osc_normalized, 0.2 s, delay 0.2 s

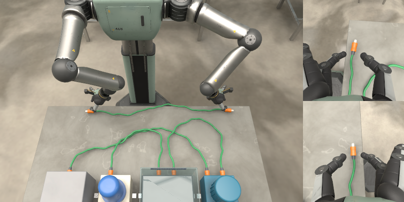R 321 -260 105, -2 -59 -80, -100 -3 5, 37, tips 0 -28 145, 23 100 132, 0 26 147, -23 103 129. L 313 525 108, -6 60 -80, 100 2 -5, 35, tips 0 27 145, 23 -103 129, 0 -26 147, -23 -99 132. Base. Camera 989 115 1286, -50 -2 -86, -1 100 -1

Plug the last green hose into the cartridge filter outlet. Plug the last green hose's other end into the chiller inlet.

[-0.003, 0.001, 0.001, 0.000, 0.000, 0.000, 0.41, 0.000, 0.000, 0.000, 0.000, 0.000, 0.000, 0.000, 0.000, 0.000, 0.000, 0.000, 0.000, -0.003, 0.001, 0.000, 0.000, 0.000, 0.000, 0.43, 0.000, 0.000, 0.000, 0.000, 0.000, 0.000, 0.000, 0.000, 0.000, 0.000, 0.000, 0.000, 0.001, 0.003, 0.000]
